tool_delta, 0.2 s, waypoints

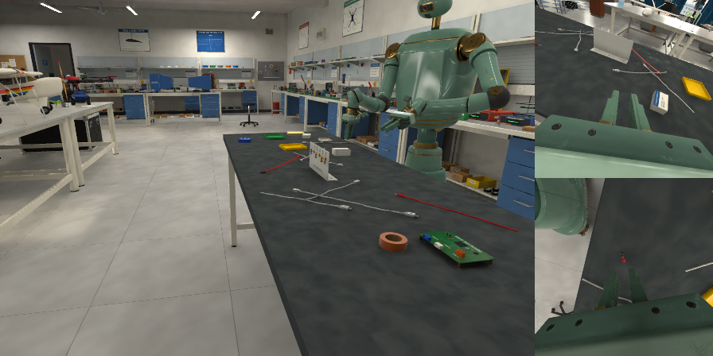R 426 301 1762, -10 99 9, -68 0 -74, 19. L 519 216 1476, -84 40 -37, -41 -1 91, 19. Base. Camera 354, 0 29 96, 100 0 0

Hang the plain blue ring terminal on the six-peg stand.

R503500510 L500500500499500499500 B500499500
